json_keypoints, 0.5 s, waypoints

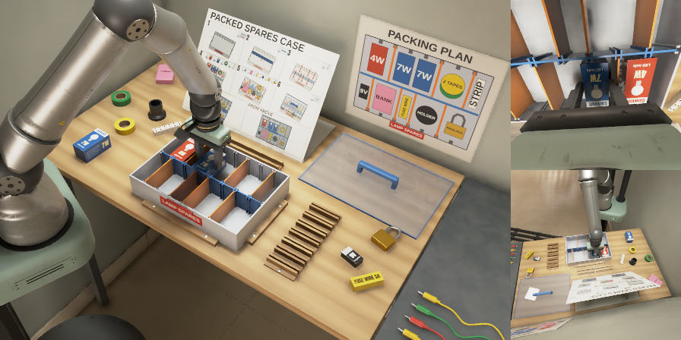R 485 26 48, 0 0 -100, -36 93 0, 47. Base. Camera -4 -884 1016, 41 59 -70, 83 -56 1
{"arm": {"points": [485.4, 26.2, 167.9, 497.5, -5.0, 47.8, 473.0, 57.6, 47.9]}, "base": [0.0, 0.0, 0.000]}

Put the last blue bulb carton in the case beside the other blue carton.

{"arm": {"points": [482.8, 26.5, 212.0, 494.9, -4.8, 91.9, 470.6, 57.9, 92.0]}}
